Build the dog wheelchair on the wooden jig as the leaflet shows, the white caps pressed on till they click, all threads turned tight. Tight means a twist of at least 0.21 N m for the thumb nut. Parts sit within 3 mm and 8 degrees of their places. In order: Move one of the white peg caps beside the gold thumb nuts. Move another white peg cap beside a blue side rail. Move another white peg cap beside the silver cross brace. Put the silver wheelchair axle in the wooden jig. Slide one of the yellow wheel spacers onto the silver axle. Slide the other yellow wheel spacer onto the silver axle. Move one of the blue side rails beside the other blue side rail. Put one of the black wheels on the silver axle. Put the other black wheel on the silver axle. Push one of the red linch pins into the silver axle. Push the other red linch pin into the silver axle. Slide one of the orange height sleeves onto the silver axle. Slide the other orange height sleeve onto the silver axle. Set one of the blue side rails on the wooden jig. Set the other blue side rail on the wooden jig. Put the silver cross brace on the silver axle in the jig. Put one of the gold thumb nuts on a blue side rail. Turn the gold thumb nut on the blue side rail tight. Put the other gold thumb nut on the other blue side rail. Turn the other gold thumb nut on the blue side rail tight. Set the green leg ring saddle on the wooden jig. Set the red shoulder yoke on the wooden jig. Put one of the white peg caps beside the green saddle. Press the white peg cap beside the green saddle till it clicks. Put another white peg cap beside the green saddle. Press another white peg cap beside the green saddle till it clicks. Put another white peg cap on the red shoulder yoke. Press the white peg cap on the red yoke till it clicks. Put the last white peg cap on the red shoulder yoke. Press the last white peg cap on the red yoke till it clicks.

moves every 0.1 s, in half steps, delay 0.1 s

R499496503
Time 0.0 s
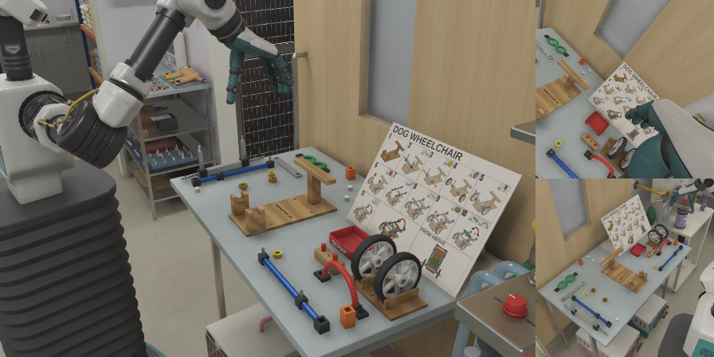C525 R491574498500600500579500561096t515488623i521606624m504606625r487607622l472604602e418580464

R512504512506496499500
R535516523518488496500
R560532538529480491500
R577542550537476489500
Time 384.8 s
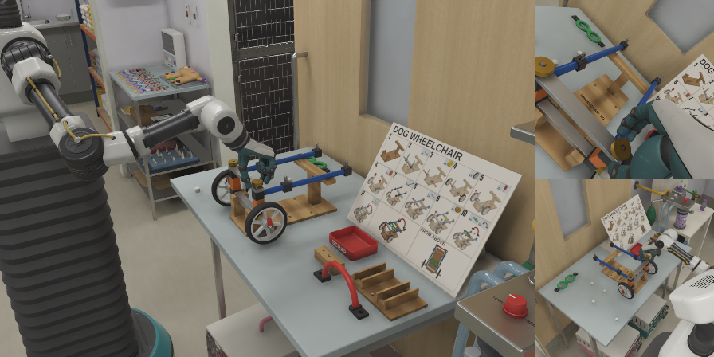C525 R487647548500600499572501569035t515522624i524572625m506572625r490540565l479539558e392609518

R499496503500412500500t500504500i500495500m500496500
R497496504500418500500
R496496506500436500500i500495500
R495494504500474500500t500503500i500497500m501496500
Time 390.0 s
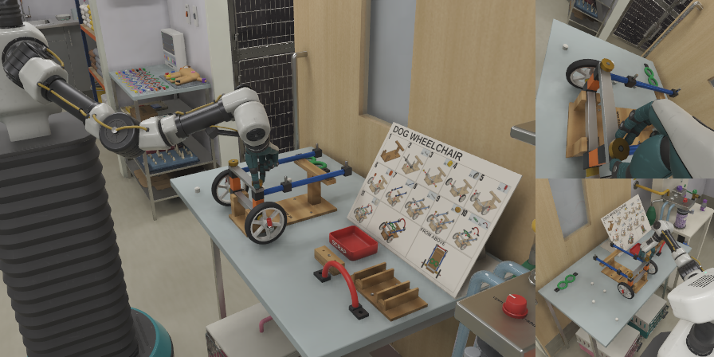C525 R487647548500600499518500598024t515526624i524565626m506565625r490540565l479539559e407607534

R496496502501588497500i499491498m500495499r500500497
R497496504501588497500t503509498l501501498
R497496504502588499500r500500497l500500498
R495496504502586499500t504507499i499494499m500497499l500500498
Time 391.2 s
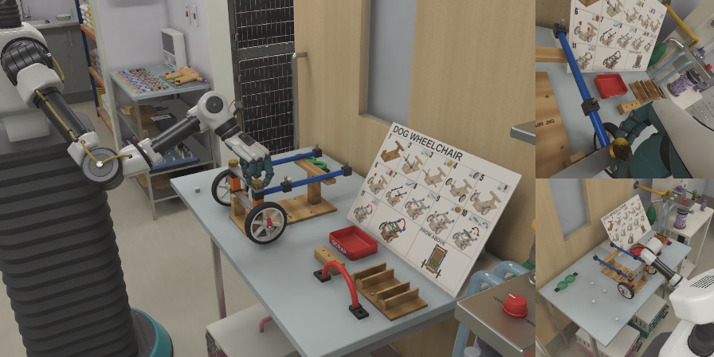C525 R487647548501600501579500438023t515526624i524565626m506564625r490542559l478541554e395630549

R497496504498606501500t503505499
R497496504498598501500t503507499
R499496503498568501500t501503500i500498500
R499496503498524501500t500499500i500499500m500499500
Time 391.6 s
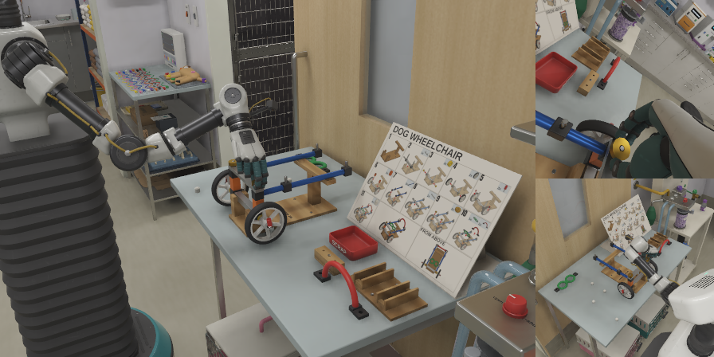C525 R487647548501600501521500402023t515527624i524565626m506564625r490542559l478541554e406625566

R499496503498476501500t500497500i500502500m500502500
R496496502500440500500t500496500i500504500m500504500
R496496502500416500500t500495500i500508500m500507500r500500502l500500501
R496494500500400500500t500497500m500506500r500498503l500500502
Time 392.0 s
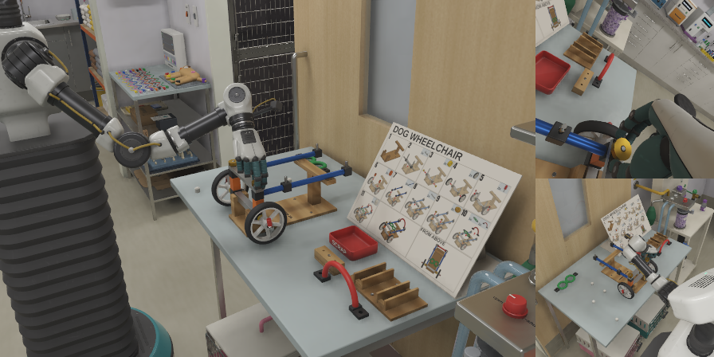C525 R487647549500600500534500406028t515524625i524567626m506567625r490542559l478541554e403627563

R498494501500392500500t500499500i500504500r500499505l500500503
R498496501500390500500i500500499m500501500r500499504l500500502
R496496502500390500500r500500502l500500502
R496496502502390499500r500500502
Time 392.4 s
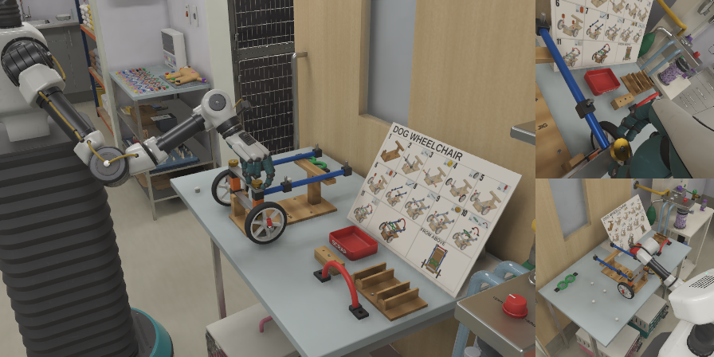C525 R487647548500600499588500452037t515521625i524572626m506572625r490540564l478541557e393629541

R497494504502394499500
R499494503502400499500l501500501
R500494500502408499500
R500494500502414499500
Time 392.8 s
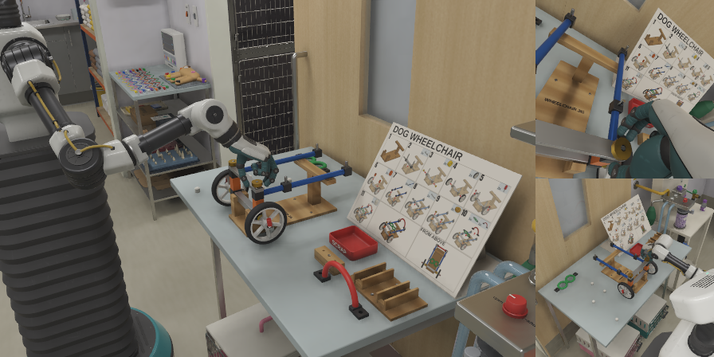C525 R486647549500600499597500524036t515521625i524572625m506572625r490540566l478541558e388615519

R502496499502416499500l500499501
R502496499500414500500
R500496500500412500500
R498496501500410500500t500506500i500496500m500495500
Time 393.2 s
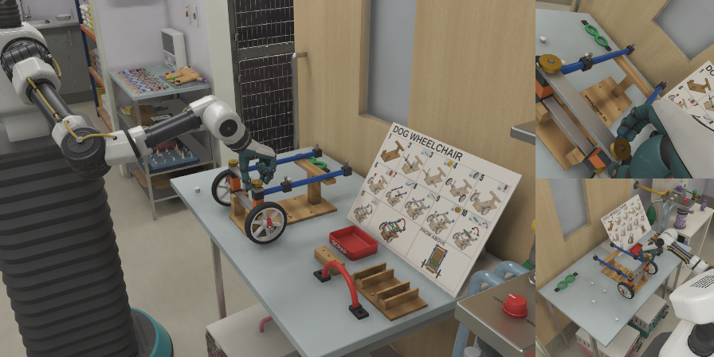C525 R487647548500600499567500574036t515521625i524572625m506572625r490540566l478540559e394609520

R499496503500414500500
R497496504500422500500
R495496504t500504500i500496500m501496500
R495496503498496501500t500503499i499500500m500499500
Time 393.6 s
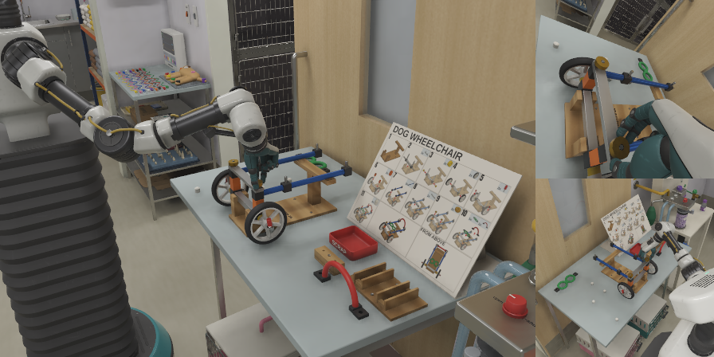C525 R487647548500600500514500599027t515526625i524568625m506568625r490540566l478540559e409606536

R495496498497538499500t500509498i499499500m500498499r500500498l501500499
R495496498499568498500t501513496i499497499m500497498r500500497l501500497
R494496501500584500500t501513497
R495496503502588499500i500493498m500495498r500500497
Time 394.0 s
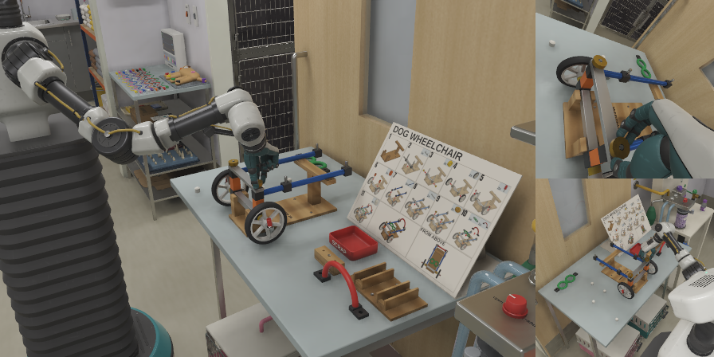C525 R487647548500600499531501595023t514529624i523568625m506566624r490540564l479540558e403609530

R498496505502588499500t503510498r500500497l500500498
R498496505501586497500t504510498l500501498
R498496505501586497500i499494499m500495499r500500497l500501498
R498496505500590500500t506511497l500501498
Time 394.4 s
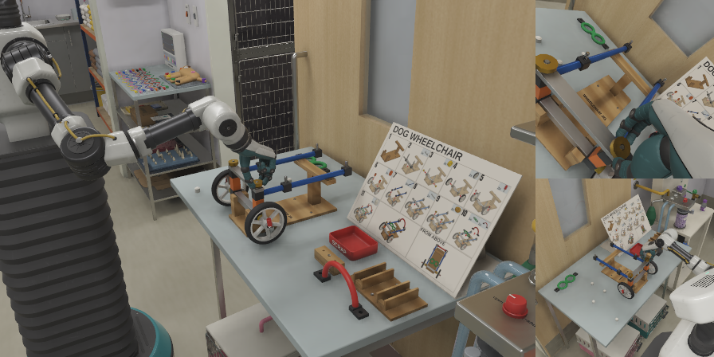C525 R487647548500600500579500561021t512529624i524566625m506565624r490540561l479540555e391609517

R498496505500596500500r500501497l500501498
R500496504499602498500
R500496504499606498500t505510498m500496499r500501498l500501498
R500496504499610498500r500501498
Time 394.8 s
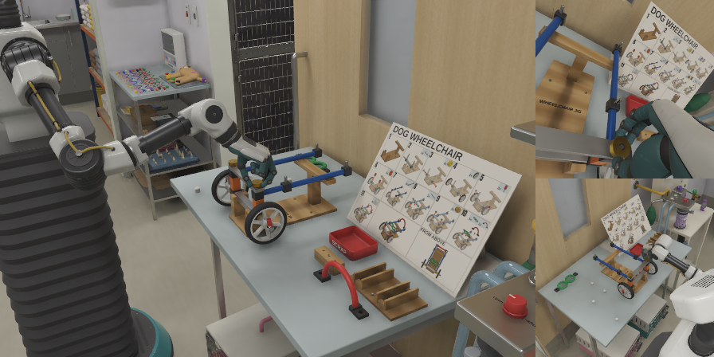C525 R486647548500600500600500500021t514529624i524567625m506564624r490541558l478541553e388619523

R502496504500612500500t505510498i499495499m500497499
R502496504498612501500t505509498r500501499
R502496504498612501500t505509498i499496499m500498499r499502499
R500496504498606501500t504508498i499497499m500499500
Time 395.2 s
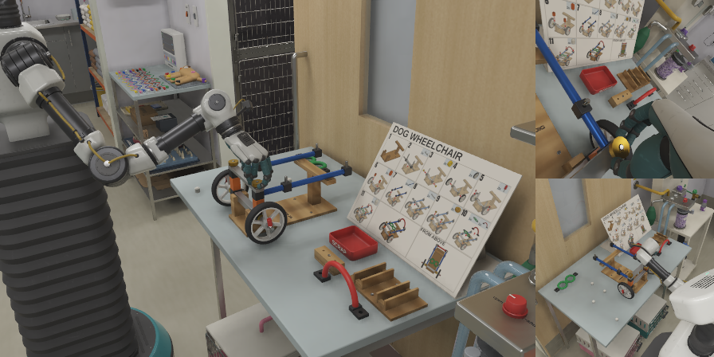C525 R486647548500600501573501431022t514528624i524566625m506564624r490542556l478542551e395630549

R499496503498598501500t504507498
R499496503498574501500
R499496503498538501500r500500501
R498496501498512501500t504510498i499496499m500497499
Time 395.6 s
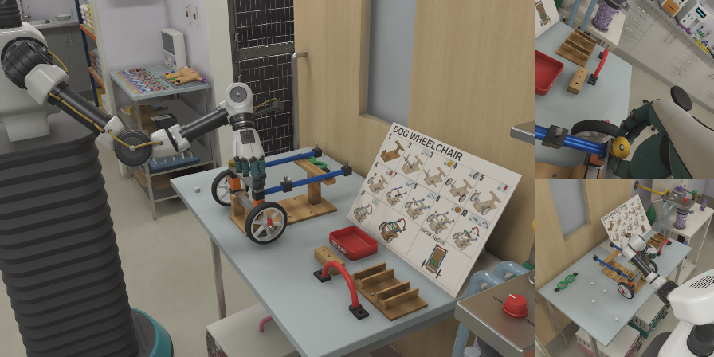C525 R487647549501600500513500401022t515528624i523566625m506565625r490543556l478542551e407624567

Rt504512497i499495498m500496498
Rr500500499
Rt503510498i500495499m500497499r500500499
R501494502500490500500t501503499i500499500m500499500r500500499
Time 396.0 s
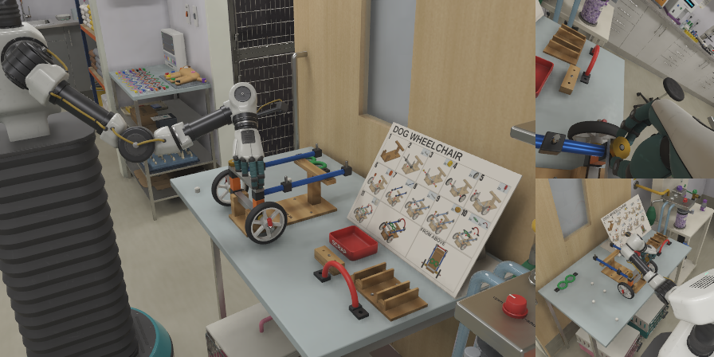C525 R486647549500600500511500401022t515529624i523566624m506564624r490543556l478542551e407624568

R500494500500476500500t500499500i500501500m500501500r500500501
R500496500500450500500t500496500i500503500m500504500
R498496501498426501500t500495500i500505500m500505500
R496496502497406499500m500504500
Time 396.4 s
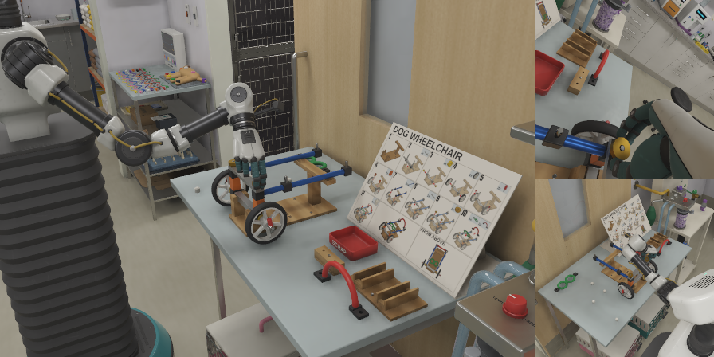C525 R487647548500600500533500406027t515526624i523568625m506567625r490543557l478542551e402628561

R496494502499394498500i500501500
R496494500500390500500
R496496500500390500500t500499500m500501500l500500501
R496496502500390500500i500501500m500502500r500498503l501498503
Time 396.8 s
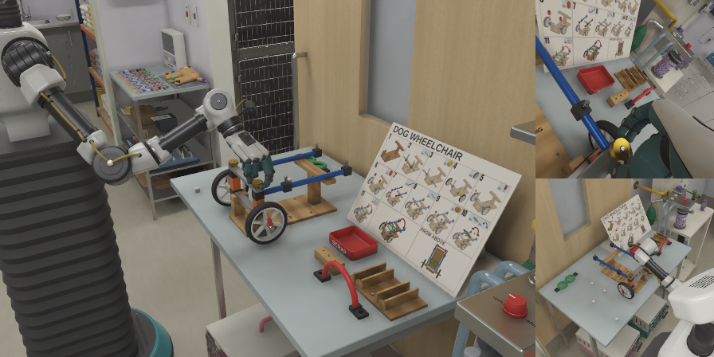C525 R487647548500600499583499444033t515523624i523571625m506570625r490543557l478542551e394630545

R497496504500392500500r500499503l500499503
R499494503503398501500r500497504l501498505
R499494503503404501500r500499506l500499503
R500494500502410499500
